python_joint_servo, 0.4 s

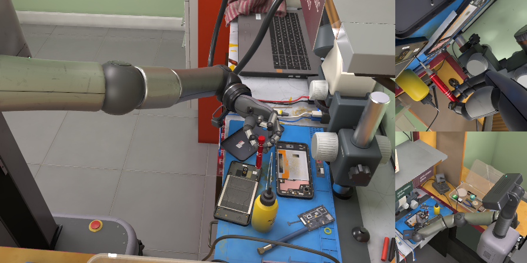R joints 72 -20 62 35 19 109 -151, 566 -15 118, -4 -100 -2, 100 -4 0, 5, tips 13 30 104, 21 48 106, 5 47 106, -9 36 46. Torso joints 742. Camera 487 -531 654, -6 71 -70, 100 9 0
arm.servo_j([1.252, -0.341, 1.079, 0.609, 0.336, 1.906, -2.632])
arm.gripper.move(0.005)
arm.move_thumb(0.013, 0.030, 0.104)
arm.move_index(0.021, 0.048, 0.106)
arm.move_middle(0.005, 0.047, 0.106)
arm.move_ring(-0.009, 0.036, 0.046)
torso.move(0.742)

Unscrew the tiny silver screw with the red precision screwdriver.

arm.servo_j([1.261, -0.335, 1.083, 0.623, 0.341, 1.912, -2.637])
arm.gripper.move(0.000)
arm.move_thumb(0.015, 0.046, 0.098)
arm.move_index(0.018, 0.039, 0.102)
arm.move_middle(0.005, 0.040, 0.102)
